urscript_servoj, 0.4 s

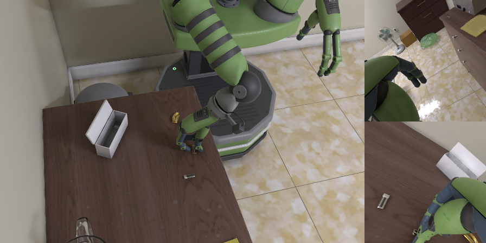R joints 11 42 20 91 -68 83 139, 649 -335 16, 0 2 -100, -18 -98 -2, 7, tips 16 26 146, 15 60 144, 6 35 82. L joints -38 22 1 100 -51 50 63, 577 -16 247, 0 0 -100, -100 0 0, 118, tips 15 27 141, 23 -110 144, 6 -110 144. Torso joints 307. Camera 1190 -554 866, -59 19 -78, 25 97 5
servoj([0.1966, 0.7345, 0.3540, 1.5919, -1.1825, 1.4519, 2.4267]) # right
rq_move(240) # right
set_thumb([0.016, 0.026, 0.146]) # right
set_index([0.015, 0.060, 0.144]) # right
set_middle([0.006, 0.035, 0.082]) # right
servoj([-0.6590, 0.3759, 0.0147, 1.7426, -0.8890, 0.8702, 1.0972]) # left
rq_move(0) # left
set_thumb([0.015, 0.027, 0.141]) # left
set_index([0.023, -0.110, 0.144]) # left
set_middle([0.006, -0.110, 0.144]) # left
set_torso([0.307])

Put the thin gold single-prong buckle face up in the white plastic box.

servoj([0.1963, 0.7357, 0.3530, 1.5916, -1.1825, 1.4519, 2.4257]) # right
rq_move(255) # right
set_thumb([0.015, 0.025, 0.144]) # right
set_index([0.015, 0.055, 0.143]) # right
set_middle([0.005, 0.034, 0.083]) # right
